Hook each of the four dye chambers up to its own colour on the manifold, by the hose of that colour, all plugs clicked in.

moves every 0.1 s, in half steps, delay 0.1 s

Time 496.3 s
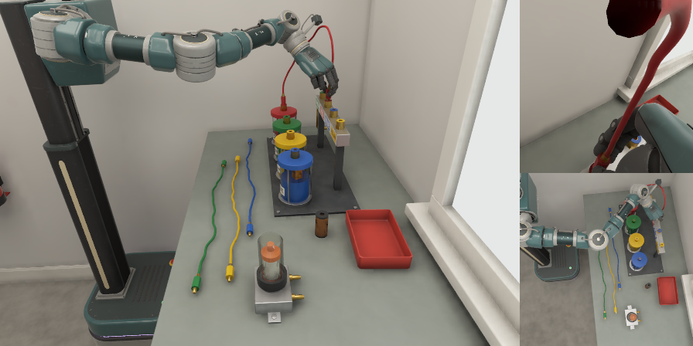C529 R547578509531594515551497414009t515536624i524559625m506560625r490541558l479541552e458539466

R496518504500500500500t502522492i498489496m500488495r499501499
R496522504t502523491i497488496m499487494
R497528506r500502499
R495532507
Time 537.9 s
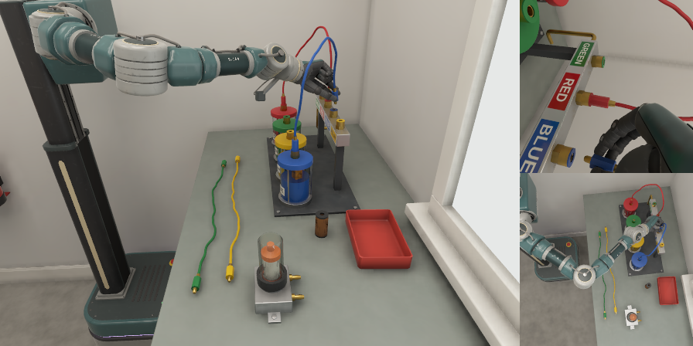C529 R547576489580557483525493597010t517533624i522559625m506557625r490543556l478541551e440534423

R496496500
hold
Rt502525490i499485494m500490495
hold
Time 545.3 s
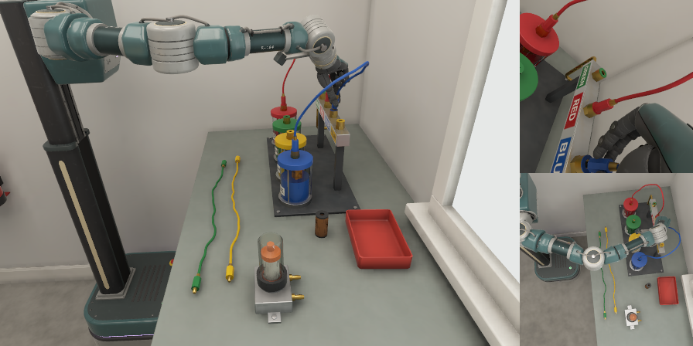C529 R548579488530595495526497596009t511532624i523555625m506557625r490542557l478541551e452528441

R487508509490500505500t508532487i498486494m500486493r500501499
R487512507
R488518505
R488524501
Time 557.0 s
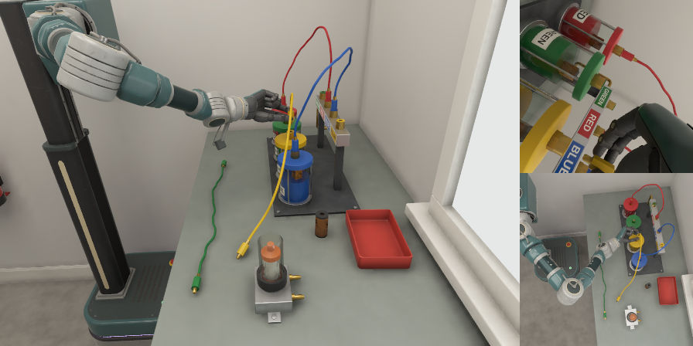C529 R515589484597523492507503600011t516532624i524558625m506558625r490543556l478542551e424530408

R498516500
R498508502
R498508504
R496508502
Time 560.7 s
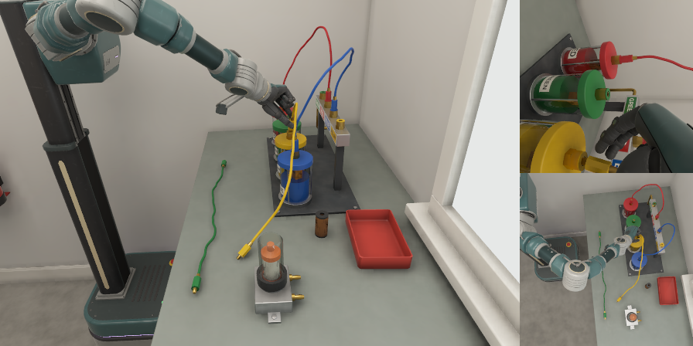C529 R516592483564577495508500600021t514528624i523563625m506565626r490542558l478541553e434504420

hold
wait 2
R496500504
hold
hold
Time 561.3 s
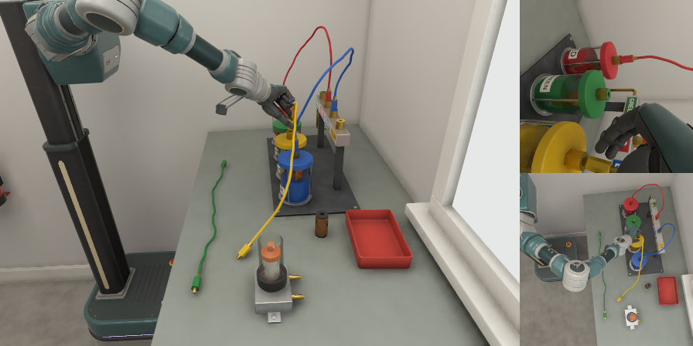C529 R516592483564577495508500600021t514528624i523563625m506565626r490542558l478541553e434504420

hold
R500496498504500500500
R501492494506500499500t502499501i501498500m500496500r500498508l501498507
Rt501499501i501496500m500494500
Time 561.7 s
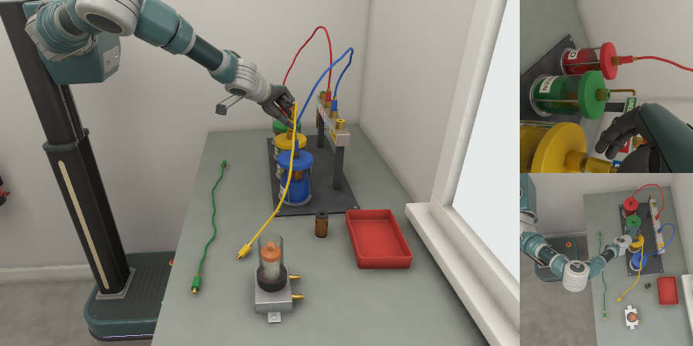C529 R516592483564577496507499600021t514528624i523563625m506565626r490542558l478541553e434505419

Rt501498501i500495500
Rt500499500i500495500m500494500
Ri500495500m500494500
R498498500i500495500m500494500
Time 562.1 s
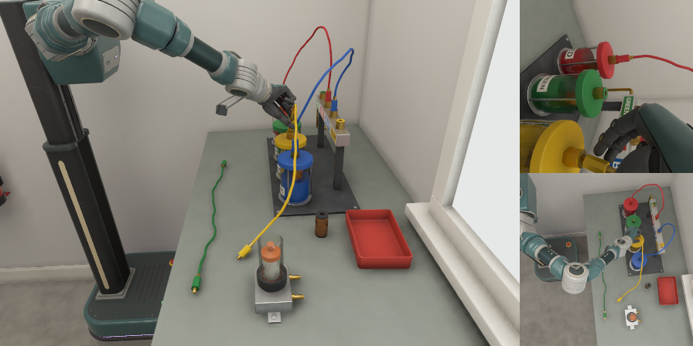C529 R516591483564577497507497600017t515527625i524559625m506559626r490540566l479539559e433506418

Rm500494500
Rt500507499i499498499m500498499r500500499
Rt501513497i499496498m500497497r500500497l500501498
Rt501518495i498494497m499496496l501500497
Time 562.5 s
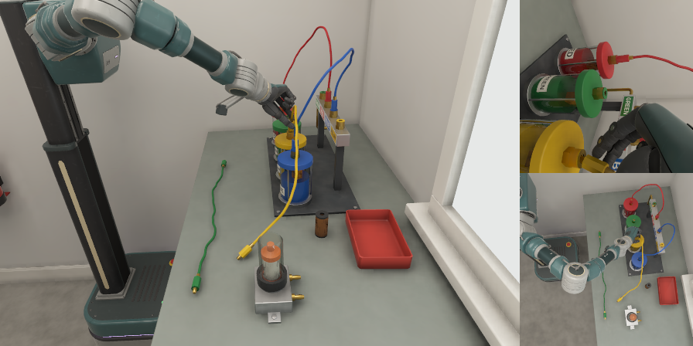C529 R516591483564577497507497600013t515526625i524556626m506553626r490540566l479539559e433506418

R498500502500500502500t501515496i498493497r500500497l501501497
R498504504501500514500t500510498i499493498m499496498r500500497l501501497
R499506506501498528500r500500497
R499504506499498534500t501511498r500500497l500500498e524474542
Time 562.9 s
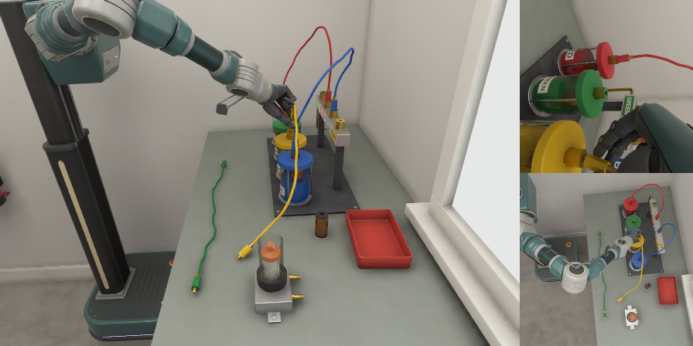C529 R516592482561579498508497600011t514529624i524557625m506553624r490540562l479540556e434504419

R498504504498500536500t503513497i498493498m500496499r500500497l500500498e524488538
R496504502498500538500t504516496m500496499l500500498
R496504502500498536500t503517496i498493498m500494498r500501497l500501498e525500534
R494504505500498522500i499492497l500501498
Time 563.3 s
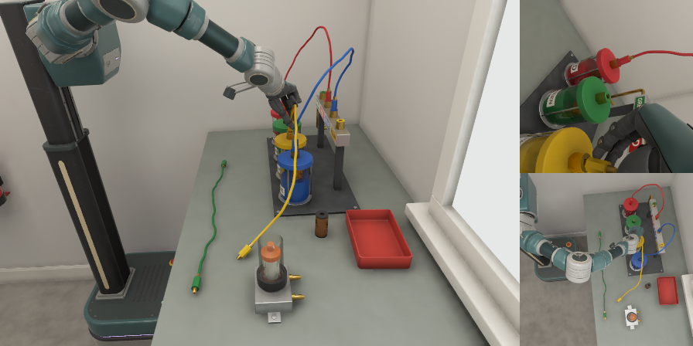C529 R516592483539592497508500600010t513529624i523555626m506552624r491540559l479540553e439499428

R494504503499500508500
Rm500494498r499501499l500501499
hold
hold
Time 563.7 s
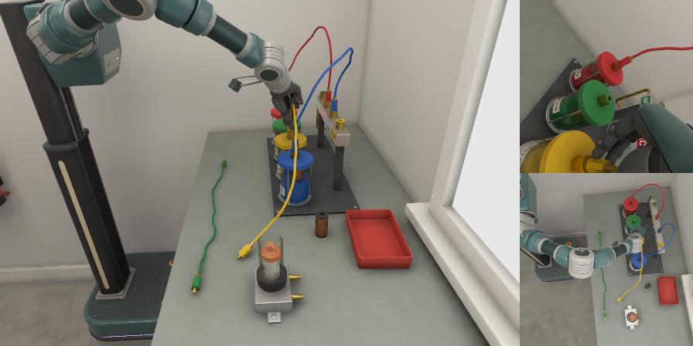C529 R516592483530595497508501600009t513529624i524555625m506552625r490541557l479541551e441499431

R493506507490500503500t505525491i497488495m499490494r500502500e509504509
R493510513476500504500t505532487i496485493m499486492e514494525
R493512513478500504500t505533487e514496525
R493516507488500503500i496485494r500501499e509508509
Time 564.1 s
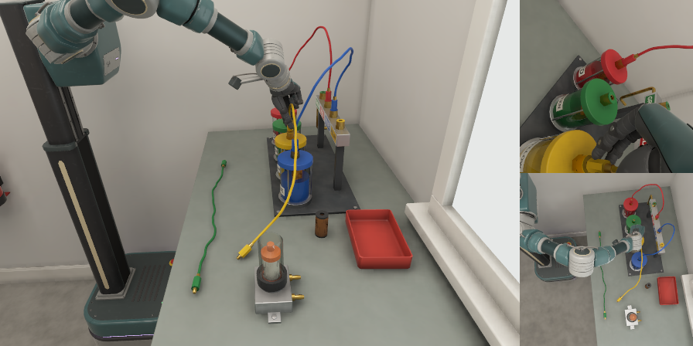C529 R516592483529595489508509599008t513530624i524554625m505551624r490543557l478542551e442498433

R494520501t507531487i496485493e504518496
R494524497e505526491
R494530497e503526490
R494534497e503528490
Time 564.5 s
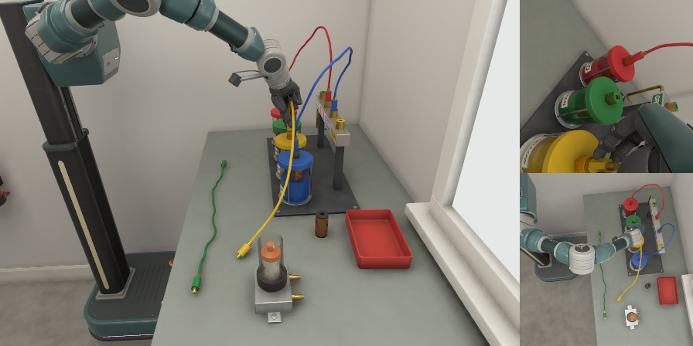C529 R515593484529595485508513599006t510532623i522555625m503550624r490543556l478542551e443498434

R493540495e503530490
R493544493e505534489
R491538495
hold
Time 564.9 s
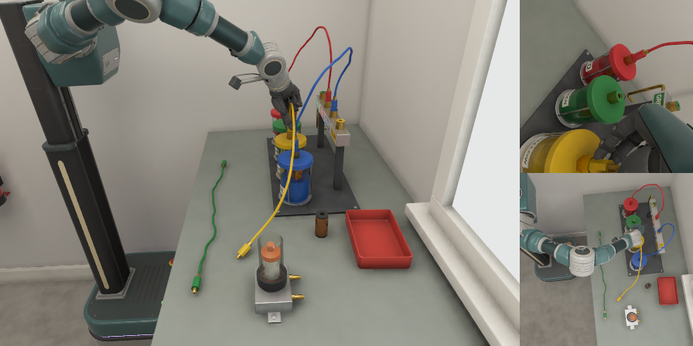C529 R516594484529594485508513599006t510531623i521554625m503550624r490543556l478542551e443501432

R491538495498498504500
hold
hold
R494524497
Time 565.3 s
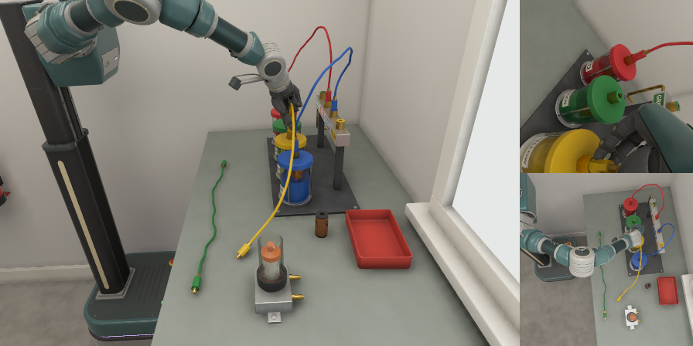C529 R516594484530594485508513599006t510531623i521554625m503550624r490543556l478542551e443502432

R496502502e499508494
R498492504e497510490
Re497508492
hold
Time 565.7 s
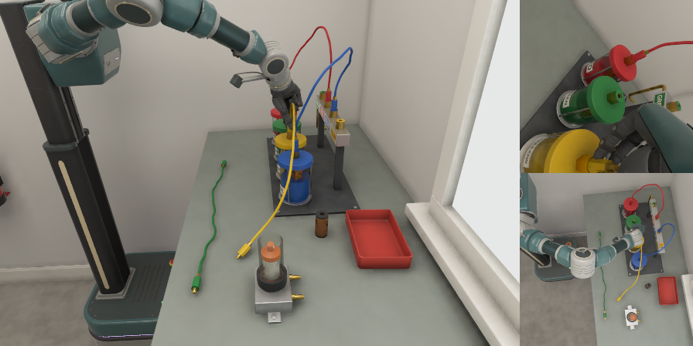C529 R516594484527595485507514599007t511531624i521555625m503550624r490543556l478542551e443503431

R496500502t507528489i499485494m502489494e499512492
R496502502t506525491i499487495m503491495r500499501e499514492
Rt505513497i500498499m503502499r500498503l500499501
Rt504501500i500508500m502511501r500499505l500499505
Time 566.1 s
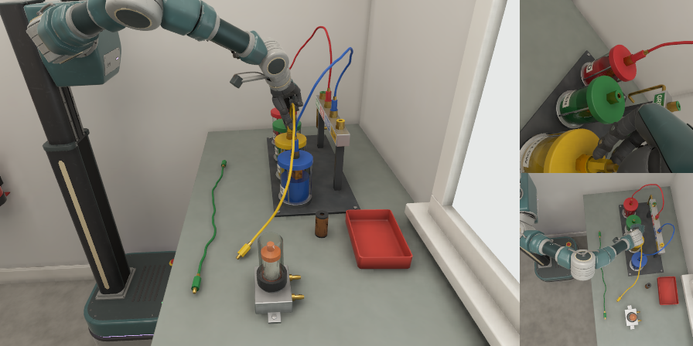C529 R516594484528595485507513599006t511531624i523555625m503550624r490543556l478542551e442504430

Rt503497501i501510500m501514501r500498506l501498507
R494502505i501511500m501514501r500499504l501498506
Rt503497500i500506500m501508500r500500502
Ri500502500m500502500r500500502l500500502
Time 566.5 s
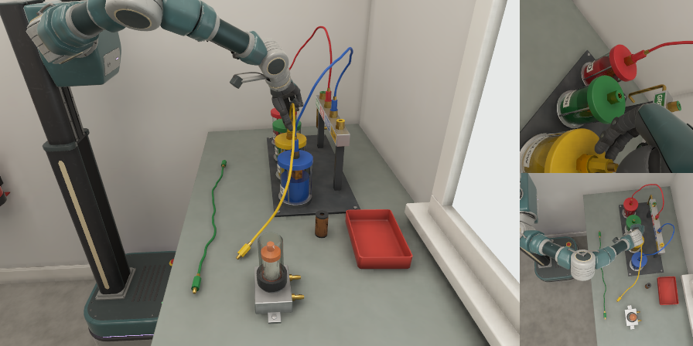C529 R516594484528595485507514599021t514528625i524564625m506564625r490541562l479540557e442504430

Ri500499500m500499500r500500502l500500501
R482478502t500497500i500502500m500502500l500500501e487494485
R458444504t500498500r500500502e464480463
R432428503t499498500e449480447
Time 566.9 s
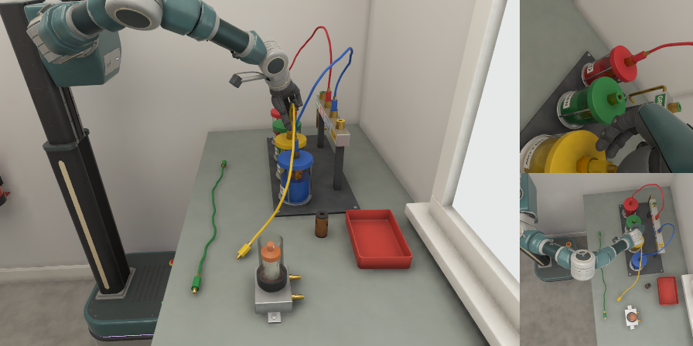C529 R515593484528595485507514599025t516526624i524566625m506567625r490541564l479539559e441503429

R416436500e440492438
R407448499e436506436
R405456497e434518436
R405460497e434530438
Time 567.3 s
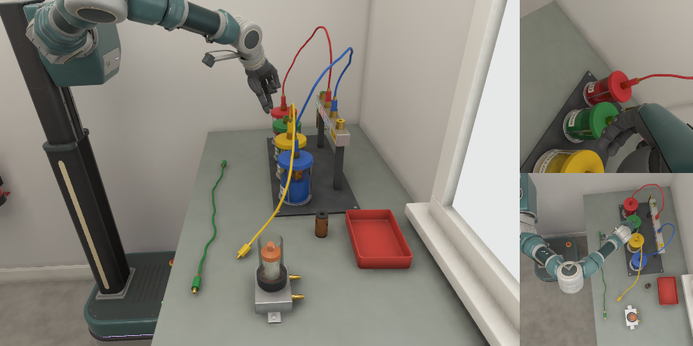C529 R498579483528595485507514599029t515525624i524569625m506569625r490541566l479539560e428500416

R405458497e432530444
R428470499e450516465
R466488501e479506486
Re496502496
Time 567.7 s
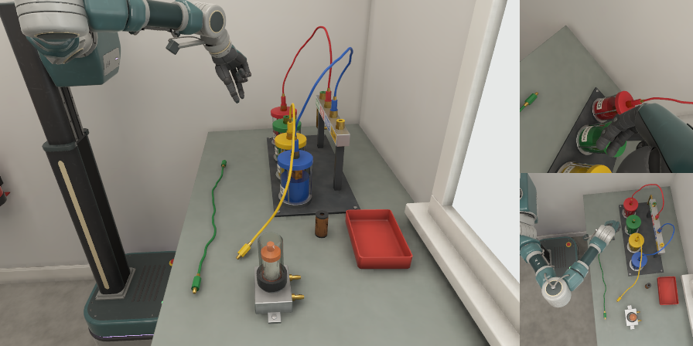C529 R479570482529595485508514599029t515524624i524569625m506569625r490541566l479539560e415505405

hold
hold
R496498502
hold
